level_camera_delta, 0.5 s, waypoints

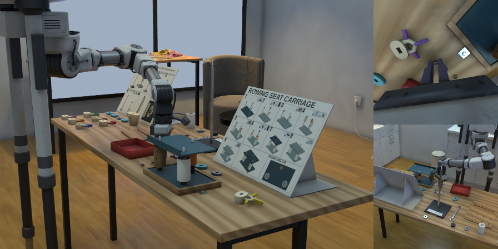R -84 512 1721, 0 100 0, -9 0 -100, 12. Base. Camera 539, 0 23 97, 100 0 0

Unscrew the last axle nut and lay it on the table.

R500512499500500500515 B500500500
